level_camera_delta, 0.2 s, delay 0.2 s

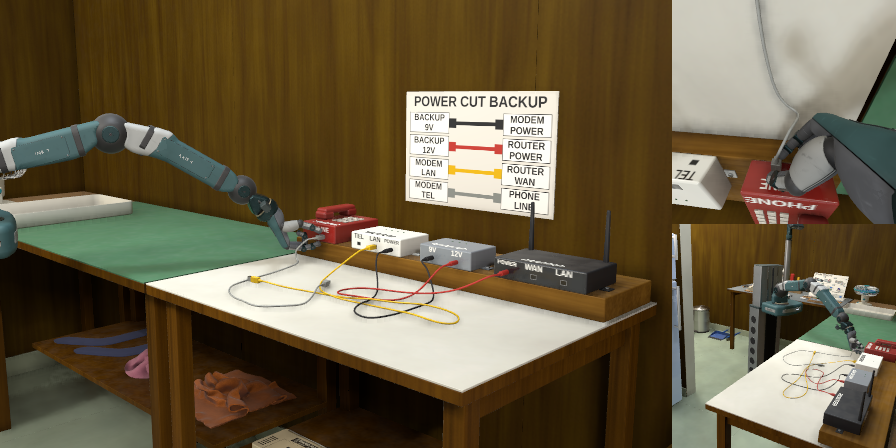R -55 387 2005, 99 10 10, -12 97 22, 12, tips 15 28 124, 15 66 126, 7 43 71. Base. Camera 453, 0 17 99, 100 1 0

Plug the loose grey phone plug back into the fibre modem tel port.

R456487489501501500499t500500500i500500500m499500503 B500500500
